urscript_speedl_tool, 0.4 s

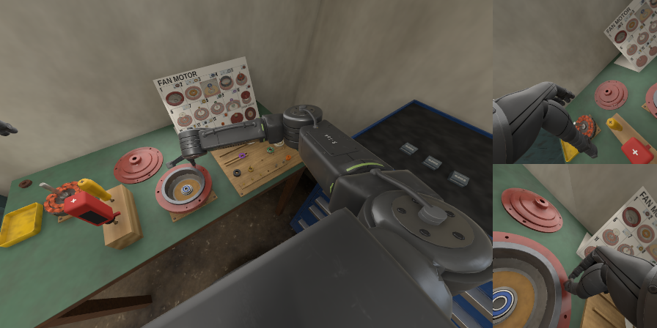R -207 502 386, 0 100 0, -54 0 84, 1, tips 13 29 105, 14 47 106, 5 38 53, -9 36 47, -18 35 43. L -444 218 202, 0 100 0, 46 0 -89, 81, tips 13 10 103, 18 -89 104, 3 -90 105, -11 -90 102, -24 -88 86. Base. Camera 569, 0 80 60, 100 0 0

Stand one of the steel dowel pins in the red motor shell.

speedl(in_tool([-0.011, -0.008, -0.061, 0.00, 0.00, 0.00]), a=5) # right
rq_move(222) # right
set_thumb([-0.001, -0.017, 0.000]) # right
set_index([-0.003, 0.022, -0.001]) # right
set_middle([0.000, 0.001, 0.005]) # right
set_ring([0.001, 0.000, 0.004]) # right
set_little([-0.001, -0.002, 0.003]) # right
speedl(in_tool([0.000, 0.000, 0.000, 0.00, 0.00, 0.00]), a=5) # left
rq_move(0) # left
set_thumb([0.000, 0.000, 0.000]) # left
set_index([0.000, 0.000, 0.000]) # left
set_middle([0.000, 0.000, 0.000]) # left
set_ring([0.000, 0.000, 0.000]) # left
set_little([0.000, 0.000, 0.000]) # left
set_base([0.000, 0.000, 0.000])
